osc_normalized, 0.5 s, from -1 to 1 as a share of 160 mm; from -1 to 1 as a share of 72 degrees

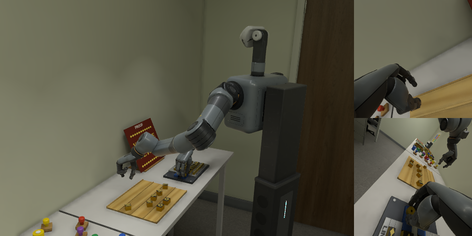R 364 160 841, 0 2 -100, -19 98 2, 22, tips 17 27 124, 25 65 125, 6 66 125, -13 40 67. L 366 530 934, 3 1 -100, -79 -61 -4, 16, tips 16 -24 123, 25 -68 125, 6 -44 75, -13 -40 66. Base. Camera -854 1256 1613, 73 -62 -27, -64 -77 2

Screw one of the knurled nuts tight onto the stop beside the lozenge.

[0.001, 0.001, -0.017, -0.001, 0.000, -0.296, 0.97, 0.007, 0.054, -0.018, 0.003, -0.020, -0.009, 0.000, -0.019, -0.013, 0.000, 0.000, -0.016, 0.000, 0.000, 0.000, 0.000, 0.000, 0.000, 0.67, 0.000, 0.000, 0.000, 0.000, 0.000, 0.000, 0.000, 0.000, 0.000, 0.000, 0.000, 0.000, 0.000, 0.000, 0.000]
